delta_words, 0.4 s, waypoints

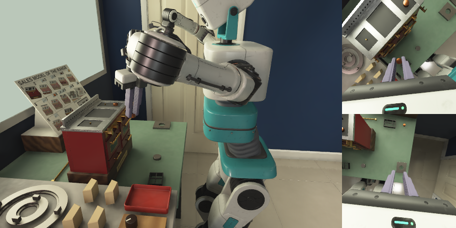R -57 228 1205, -20 98 3, 12 0 99, 28. L -143 304 752, -18 97 18, 71 0 71, 20. Base. Camera 592, 0 38 92, 100 1 0

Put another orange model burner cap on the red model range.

R right 0 L left 104 up 32 near 16 ccw 7 close 20 B500500500
